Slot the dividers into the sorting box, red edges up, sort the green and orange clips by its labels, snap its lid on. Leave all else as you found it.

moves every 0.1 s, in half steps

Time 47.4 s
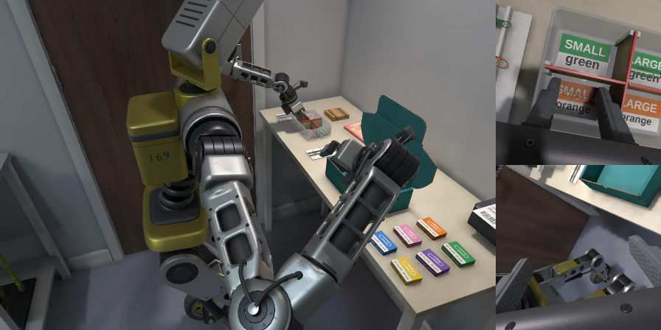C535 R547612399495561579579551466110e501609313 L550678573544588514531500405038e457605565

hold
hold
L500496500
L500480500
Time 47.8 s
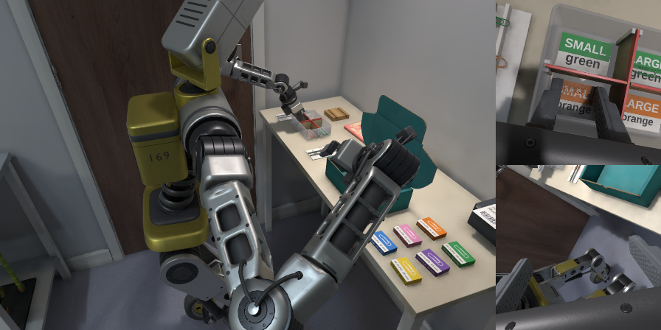C535 R547612399495561579579551466110e501609313 L550678573544588514531500405035e457605565

L500458500
L500440500
L498436506501502498500
L489452541502506491500
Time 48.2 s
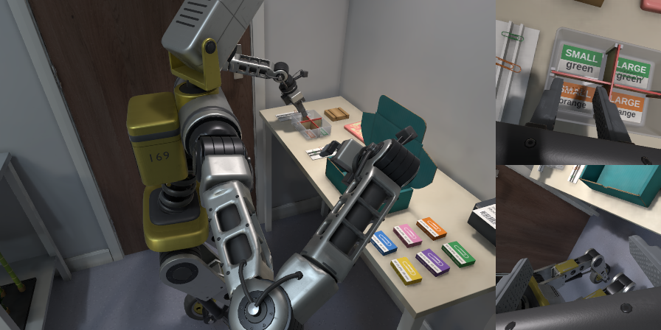C535 R547612399494561579579551466110e501609313 L550665574546588514529500404035e455601565

L478476576502512486525
L470494593503514484500
L472504592504514483500
L478510576505512485500
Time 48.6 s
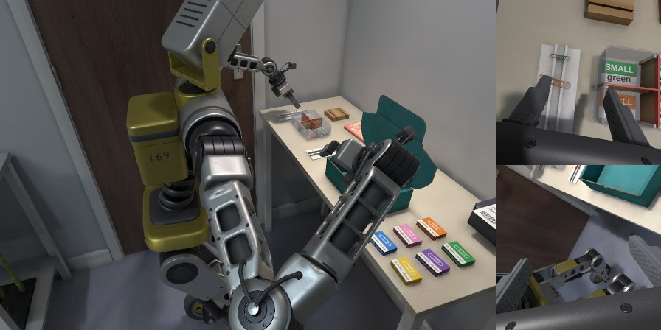C535 R547612399495561579579551466110e501609313 L544664593557581511520499402060e447598565

L482512555503508490500
L491508529502504494500
hold
hold
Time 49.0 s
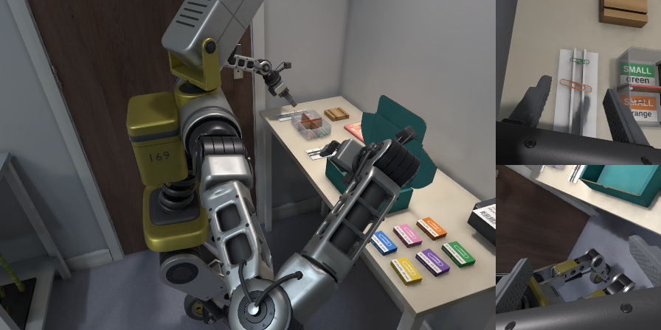C535 R547612399495561579579551466110e501609313 L542666599561579511518500402060e447598565

hold
hold
L507520501
L514538502
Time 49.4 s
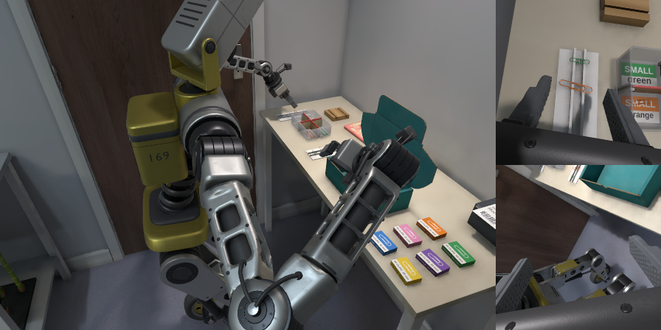C535 R547612399495561579579551466110e501609313 L543668599561579511517500402060e447599565

L520548501
L519546503
L514538502
L512526502
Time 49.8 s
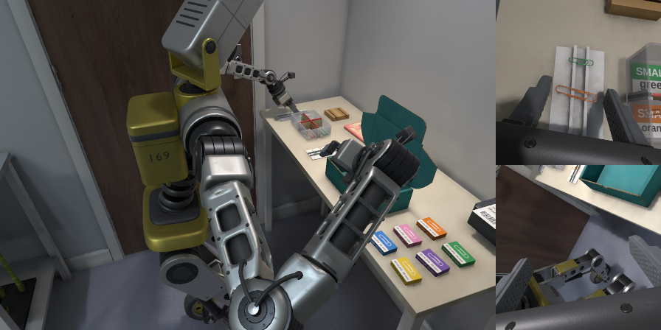C535 R547612399495561579579551466110e501609313 L547677599561579510517500402060e453604565

L506512502
L502504501
hold
L500500500500500500486
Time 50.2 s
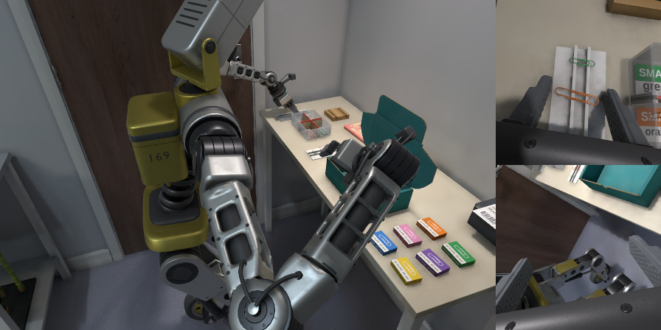C535 R547612399495561579579551466110e501609313 L547678599561579511518500402060e455606564

hold
hold
hold
L500494500500500500496
L500470500
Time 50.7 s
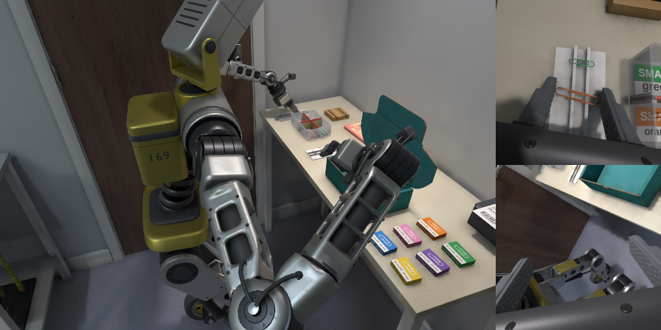C535 R547612399495561579579551466110e501609313 L547677599561579511517500402049e455605564

L501442496
L504430474499498504500
L507438448499496507500
L514464422498494512500
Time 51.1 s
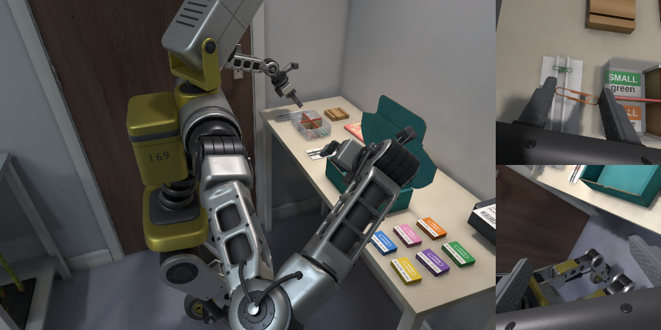C535 R547612399495561579579551466110e501609313 L548664592558581512520500402049e450600565

L517488404497492513500
L517500396495490515500
L517502396495490515500
L519502398495492515500e540508500
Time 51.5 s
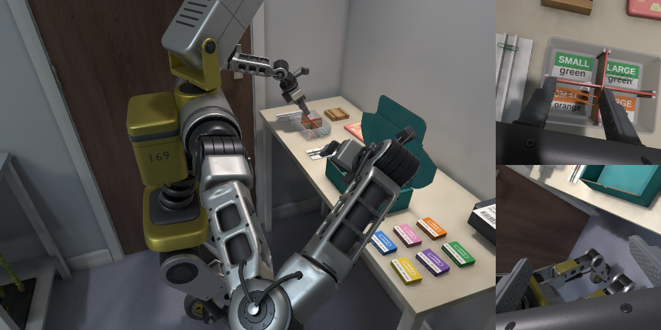C535 R547612399495561579579551466110e501609313 L552664569548587513526500403049e454601565

L516502401495492515500
L514506419497492510500
L508512444496494507500
L503508471
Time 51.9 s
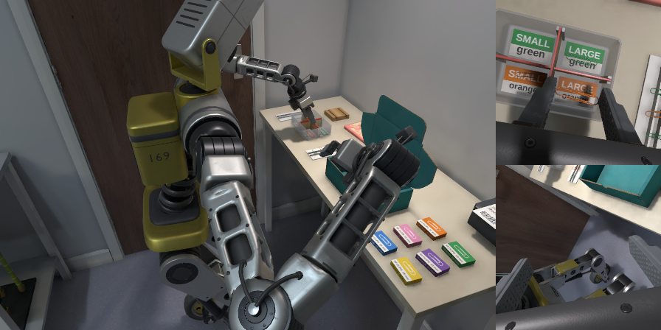C535 R547612399495561579579551466110e501609313 L555665554541590513531500405049e463604564

hold
hold
L500502500
L500504500
L502520501
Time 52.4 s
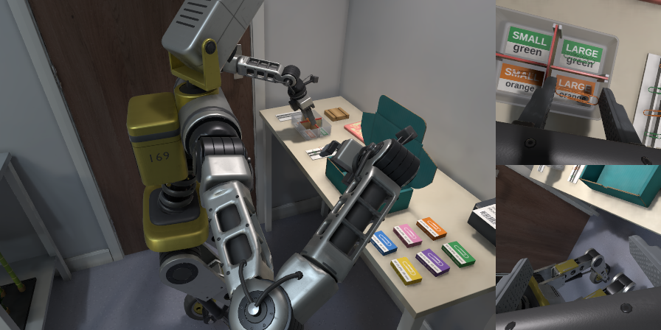C535 R547612399495561579579551466110e501609313 L555665554541590513531500405049e463604564

L502536501502500501500
L500542500
L500538500500500500510
L500524500500500500503
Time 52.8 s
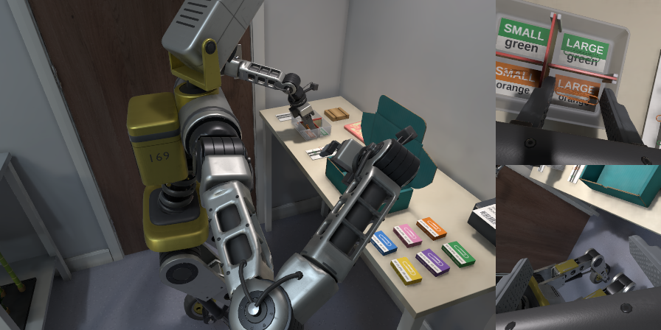C535 R547612399495561579579551466110e501609313 L555673554540591513531500405056e465606564

L498506499
L502468501
L499434507
L497444540501502493500
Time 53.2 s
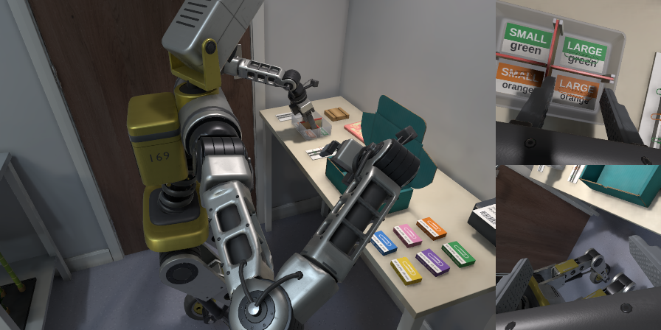C535 R547612399494561579579551466110e501609313 L555667554540591513531500405052e464605564

L495474577502504488495
L495490595503504487500
L493494597503504487500
L493498597503504487500
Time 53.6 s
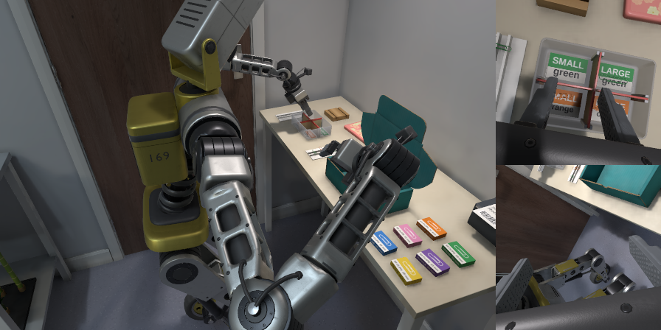C535 R547612399495561579579551466110e501609313 L554663573548586514528499404047e456602565

L493502597505504488500
L495508595505504488500
L494510590503502487500
L495510574503502490500
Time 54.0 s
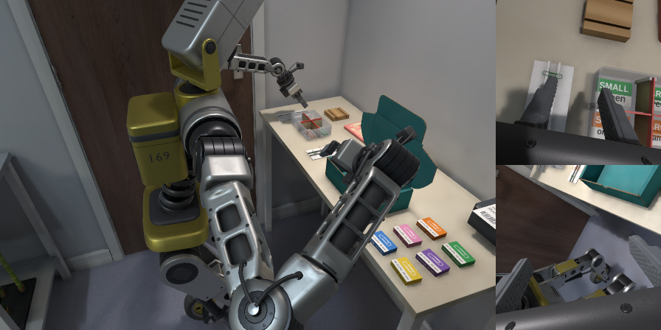C535 R547612399495561579579551466110e501609313 L552665593557581514526499403047e454602565

L497508553504502493500
L498504527
L498502509501500498500
hold
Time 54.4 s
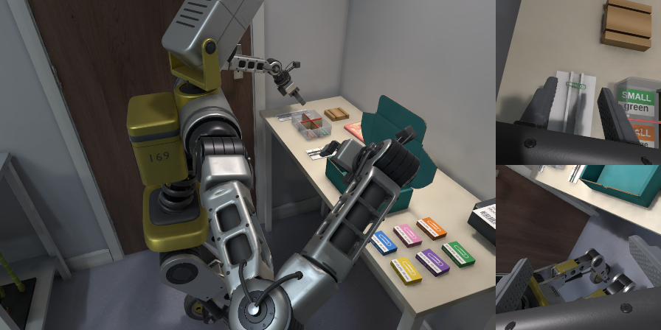C535 R547612399495561579579551466110e501609313 L552666601560579515525500403047e455603565

hold
L510518501500500500494
L517538501500498500500
L520548501
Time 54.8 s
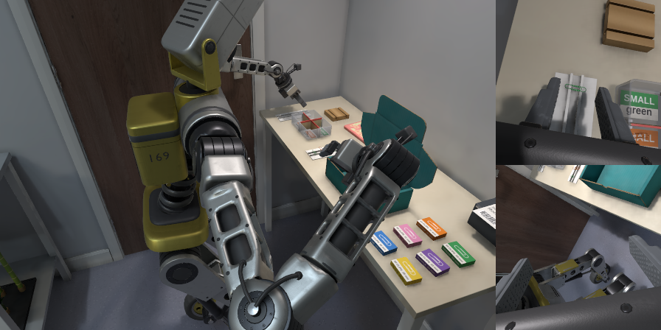C535 R547612399495561579579551466110e501609313 L554670601560579515525500403041e458605565

L517546504
L515536505e526514494
L510526503500498500500
L506512502
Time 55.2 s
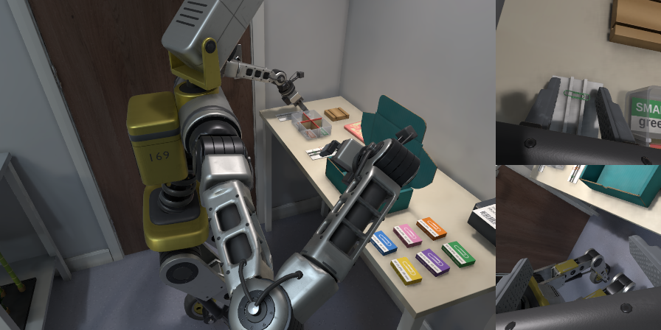C535 R547612399495561579579551466110e501609313 L557678602559579516526500403041e463609563

hold
hold
L500498500500500500486
hold
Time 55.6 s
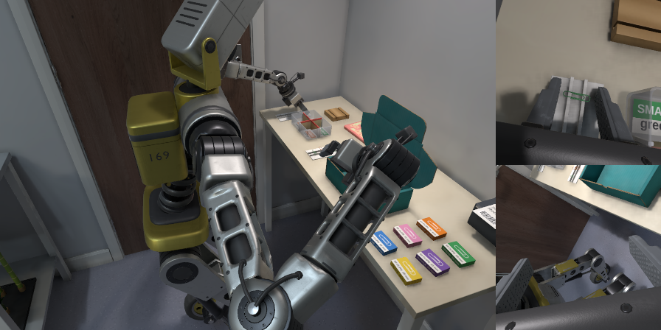C535 R547612399494561579579551466110e501609313 L557678602559579516526500404030e464609563

L500500500
hold
L500494500
L500468500500500500496
L501440496
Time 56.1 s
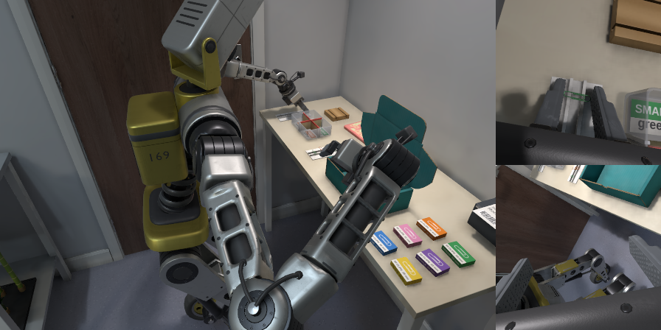C535 R547612399494561579579551466110e501609313 L557675602559579516526500404030e463608564

L506432471499500507500
L514440444497498513500
L520464418494496516500
L521490405494494519500
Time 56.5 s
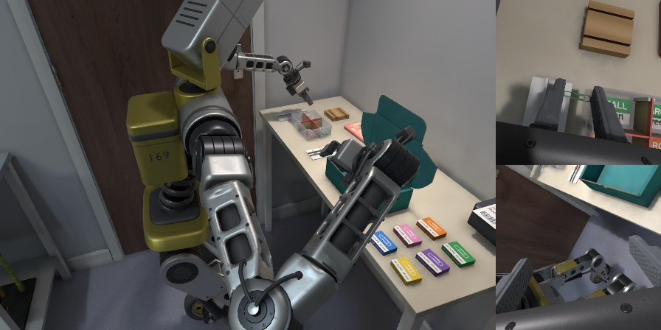C535 R547612399495561579579551466110e501609313 L560663591553583515528500404030e462603564

L519506416497496516500
L515512439497496510500
L508510470498498506500
L502504491
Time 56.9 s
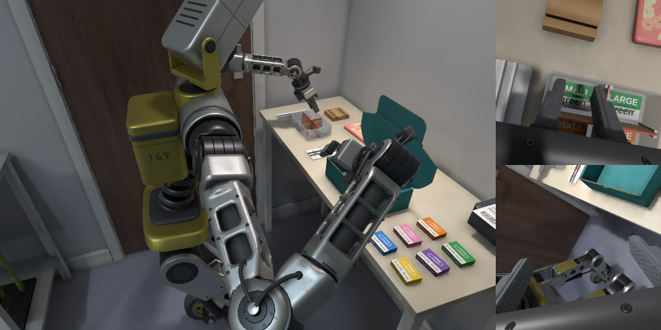C535 R547612399495561579579551466110e501609313 L563665577545588515531501405030e467604564

hold
hold
L501516498497500500500
L501534498
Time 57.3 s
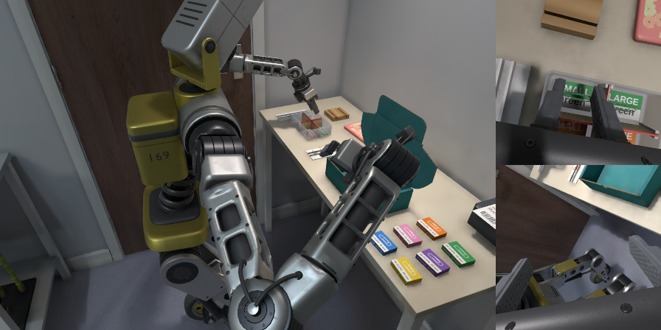C535 R547612399495561579579551466110e501609313 L563667577545588514530500405030e467605564

L501544498
L500544500
L499542502
L500536500500500500510
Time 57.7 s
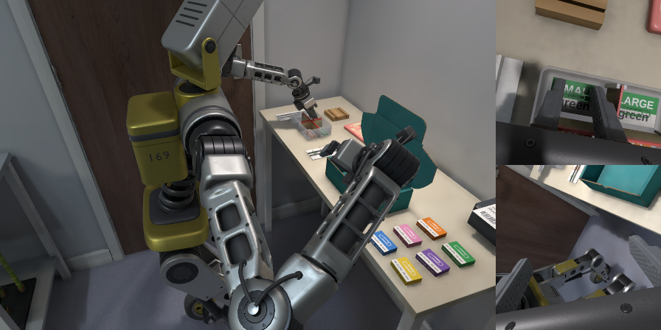C535 R547612399495561579579551466110e501609313 L563676577545588514530500405033e469608563

L500520500500500500505
L500504500
L500480500
L500458500
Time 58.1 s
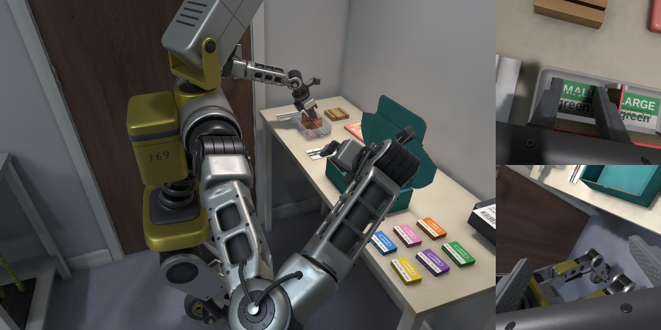C535 R547612399495561579579551466110e501609313 L563675577545588514530500405035e469608562

L499440502
L499434492501500498500
L494444458501500496500
L487458423502502491525
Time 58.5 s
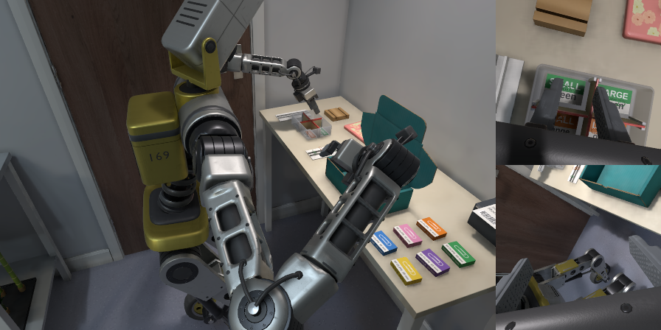C535 R547612399494561579579551466110e501609313 L562663571547587514530500405035e466604564

L483466406503504490500
L484472402503504490500e480484504
L485478400502502488500
L484482399502502488500
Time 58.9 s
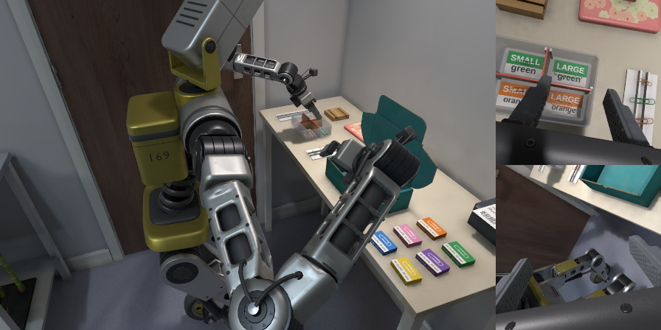C535 R547612399494561579579551466110e501609313 L558657549554582516528500404060e461602565

L482488398502504488500
L482494398502504488500
L484502399502504488500
L484506402503504490500
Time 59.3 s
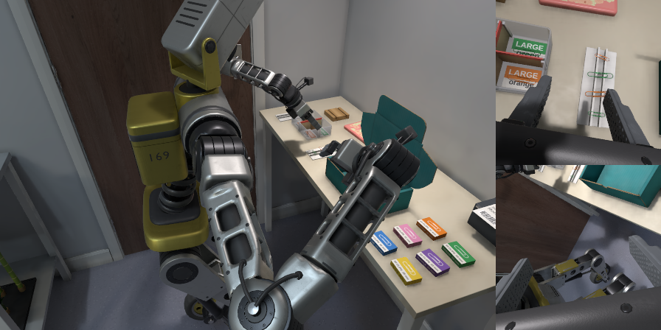C535 R547612399495561579579551466110e501609313 L554656527562577516525500403060e464605564

L488506419502502491500
L490504441501502493500
L495504469
L498502490
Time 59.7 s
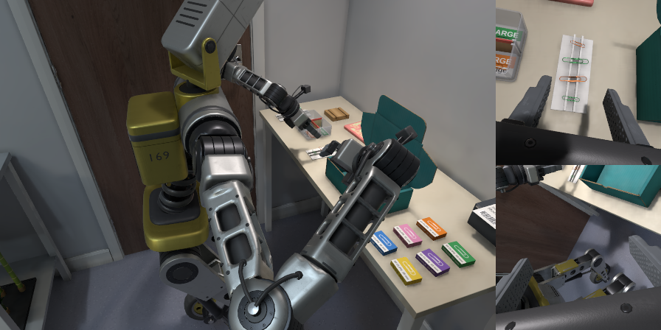C535 R547612399495561579579551466110e501609313 L552657517565574516524500403060e469610562

hold
hold
L502532501499496504481
L504564501499492507500e518522492
L506580500498492509500e523530485
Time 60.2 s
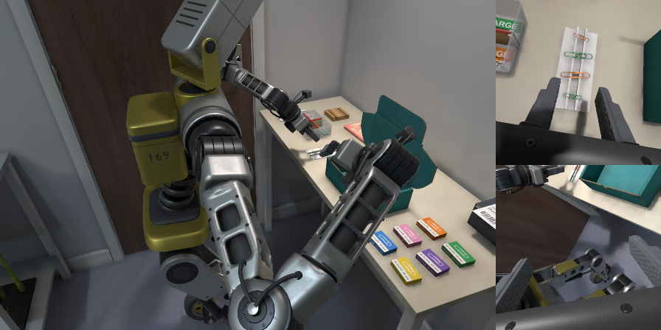C535 R547612399495561579579551466110e501609313 L553664517563576517527500404041e471612561

L507578501498492509500e523528485
L507566504498494506500
L509544505
L504522501
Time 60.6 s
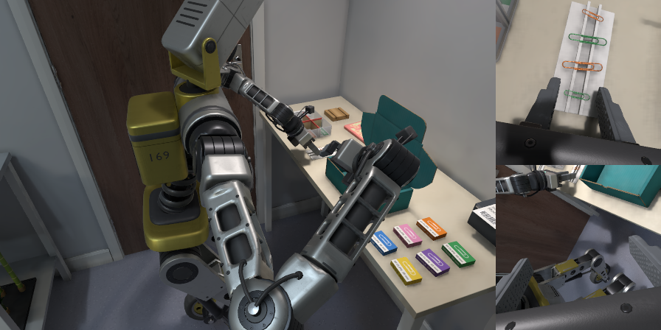C535 R547612399495561579579551466110e501609313 L555677517559579519531500405041e475617559

L503506500
hold
L500500500500500500486
hold
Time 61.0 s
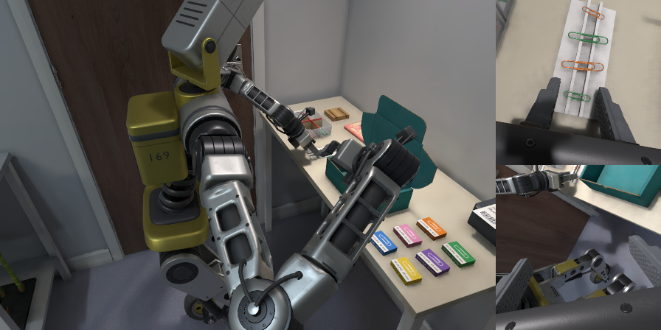C535 R547612399495561579579551466110e501609313 L555678517559579519531500405036e475618558

hold
hold
L500494500
L500468500500500500496
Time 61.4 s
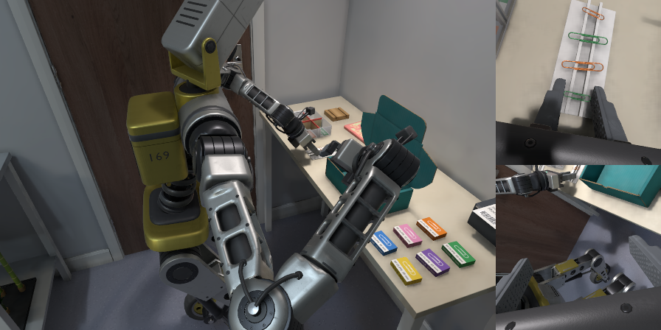C535 R547612399495561579579551466110e501609313 L555677517559579519531500405030e475618558

L500440506
L504432529500500503500
L507440556499500507500
L511464583498500509500
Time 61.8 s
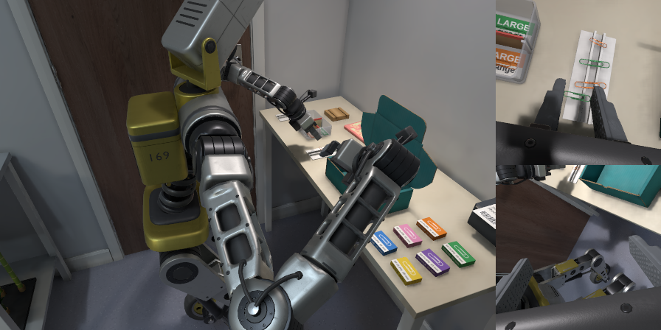C535 R547612399495561579579551466110e501609313 L556664526556581518531500405030e472611561

L515488600496500507500
L514500607496500507500
L514500607498500509500
L514500607498500509500
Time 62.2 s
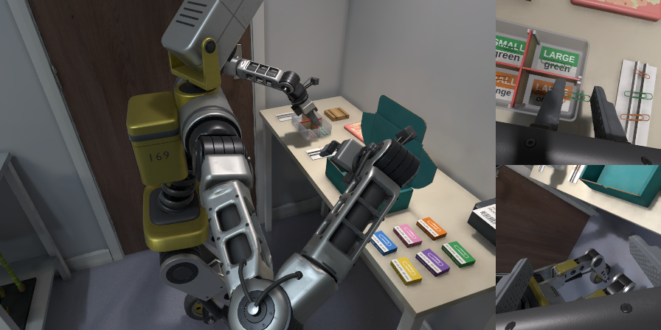C535 R547612399495561579579551466110e501609313 L559663549551585516531500405030e465605564

L514500607498500509500e497484503
L514500607499500507500
L514500604499500507500
L511508583498500506500
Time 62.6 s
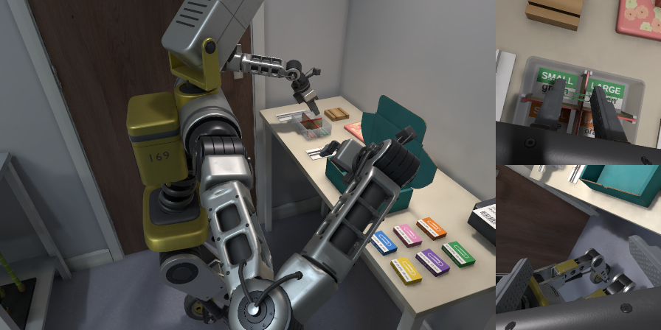C535 R547612399495561579579551466110e501609313 L562664572546588515531500405030e465603564

L509510557499500504500
L504508529
hold
hold
